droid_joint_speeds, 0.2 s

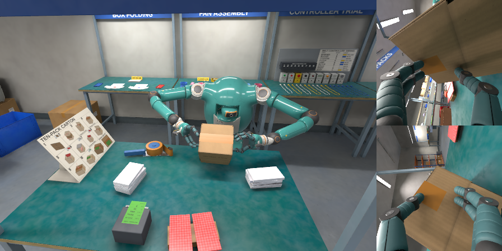R joints 67 86 -52 121 126 5 136, 572 -136 183, 64 76 -15, -10 -11 -99, 59, tips 0 -39 146, 12 37 147, -12 38 147. L joints 68 75 -55 114 47 13 33, 558 79 179, 48 -88 2, -10 -8 -99, 60, tips 0 39 146, 12 -38 147, -12 -37 147. Torso joints 375. Base. Camera 1488 52 765, -86 -22 -46, -24 97 -1

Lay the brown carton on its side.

[1.19, 0.13, -1.11, -0.21, 0.61, -0.33, 0.21, 0.52, 0.000, 0.000, 0.000, 0.000, 0.000, 0.000, 0.000, 0.000, 0.000, 0.61, 0.19, -0.61, -0.07, 0.10, -0.03, 0.78, 0.51, 0.000, 0.000, 0.000, 0.000, 0.000, 0.000, 0.000, 0.000, 0.000, 0.000, 0.000, 0.000, 0.00]
